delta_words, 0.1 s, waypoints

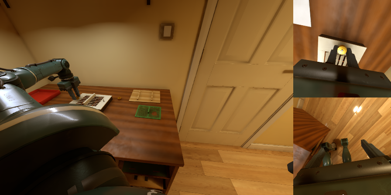R 365 245 48, 0 100 0, 71 0 -71, 110. L -466 357 539, 0 100 0, 13 0 99, 27. Base. Head 45 34. Camera 412, 0 56 83, 100 0 0

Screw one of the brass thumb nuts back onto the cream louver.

R right 0 L near 1 cw 30 tipleft 1 close 6 B500499500 E498500
